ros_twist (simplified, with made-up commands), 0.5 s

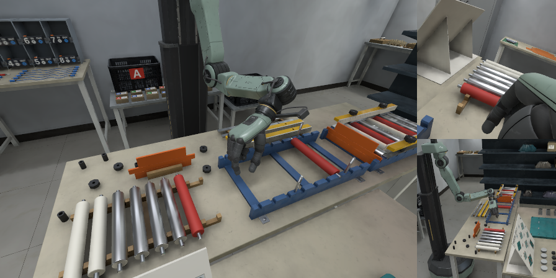R 635 -116 88, 31 -20 -93, -8 -98 18, 19, tips 20 30 149, 20 82 150, 8 52 90, -13 48 79. Base. Camera 937 -402 487, -71 38 -59, 46 89 2

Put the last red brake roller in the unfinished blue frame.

twist: {linear: {x: -0.016, y: -0.262, z: -0.022}, angular: {x: -0.17, y: 0.00, z: 0.01}}
gripper: {position: 0.019}
thumb: {thumb_x: 0.000, thumb_y: 0.000, thumb_z: 0.000}
index: {index_x: 0.000, index_y: 0.000, index_z: 0.000}
middle: {middle_x: 0.000, middle_y: 0.000, middle_z: 0.000}
ring: {ring_x: 0.000, ring_y: 0.000, ring_z: 0.000}
cmd_vel: {linear: {x: 0.000, y: 0.000}, angular: {z: 0.000}}
